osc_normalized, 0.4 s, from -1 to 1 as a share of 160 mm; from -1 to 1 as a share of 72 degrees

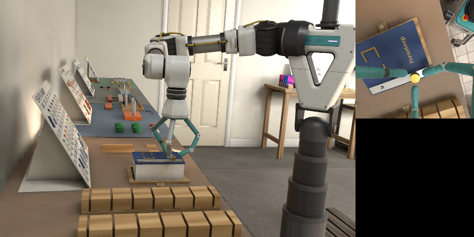R 467 -303 857, 0 0 -100, 10 99 0, 34, tips 0 -23 167, 21 11 168, -20 12 167. Base. Camera 1400 330 1222, -82 -54 -19, -56 82 6

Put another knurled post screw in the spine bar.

[-0.203, -0.206, 0.022, 0.001, -0.002, 0.347, 0.61, 0.000, 0.000, 0.000, 0.000, 0.000, 0.000, 0.000, 0.000, 0.000, 0.000, 0.000, 0.000]
